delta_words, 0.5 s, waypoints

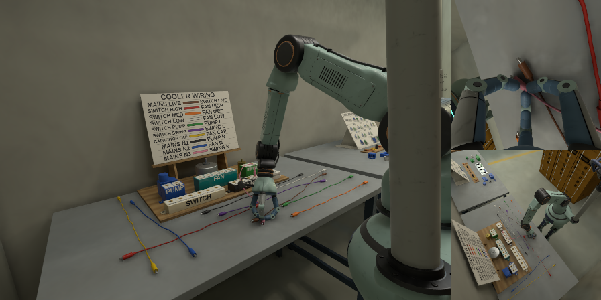R 108 422 724, -14 88 -45, 25 48 84, 11, tips 0 -19 133, 9 4 132, -10 5 133. Base. Camera 1227, -1 22 98, 100 6 0

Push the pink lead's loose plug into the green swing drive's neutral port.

R down 5 away 1 tipaway 0 close 11t500514492i484492485m518490484 B500500500
